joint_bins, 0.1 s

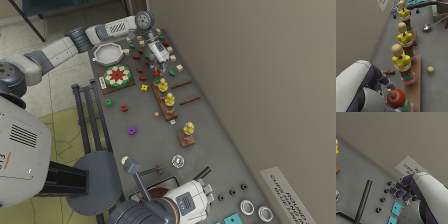R joints 100 52 -81 107 -104 78 -135, 575 -199 278, 0 0 -100, 98 20 0, 70, tips 15 5 124, 21 89 126, 4 90 126, -12 90 121, -28 92 108. L joints 58 57 -41 78 101 -83 -29, 572 339 151, -21 -18 -96, -67 74 1, 19, tips 15 -22 124, 15 -68 126, 7 -44 67, -10 -41 59, -22 -40 54. Torso joints 665. Camera 536 -194 773, 7 44 -89, 98 -18 -1

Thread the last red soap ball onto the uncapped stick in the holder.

128 128 128 128 128 128 128 186 128 128 128 128 128 128 128 128 128 128 128 128 128 128 128 126 127 128 127 127 130 126 11 128 128 128 128 128 128 128 128 128 128 128 128 128 128 128 128
